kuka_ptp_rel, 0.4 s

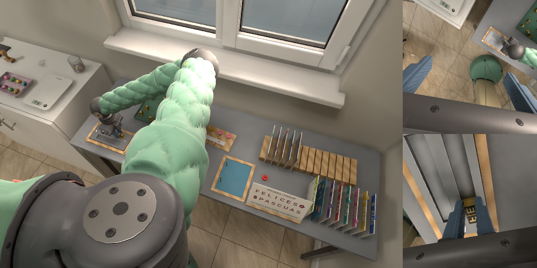R joints 71 7 -118 86 70 -60 17, 627 150 792, 0 -1 -100, 95 -31 0, 16. L joints 114 69 -100 112 102 -98 44, 678 425 1416, 0 0 -100, 0 -100 0, 110. Torso joints 915. Base. Camera 46 -337 1783, 51 7 -85, 7 -100 -4

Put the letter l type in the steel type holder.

R: PTP_REL {A1 0.69, A2 0.47, A3 0.39, A4 1.20, A5 0.20, A6 -0.63, A7 0.31}
R: GRIP(30.0)
L: PTP_REL {A1 0.01, A2 0.02, A3 0.00, A4 0.05, A5 0.00, A6 0.00, A7 0.03}
